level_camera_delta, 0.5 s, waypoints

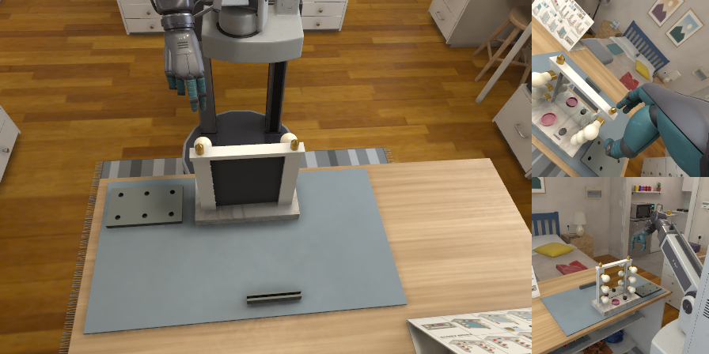R -127 576 605, -1 100 -3, 24 -3 -97, 59, tips 15 11 122, 24 85 123, 6 85 123, -8 32 78, -18 32 70. Base. Camera 973, 4 83 56, 100 -5 0

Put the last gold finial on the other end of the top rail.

R500497508502499500501t500500500i500500500m500500500r500500499l500501499 B500500500
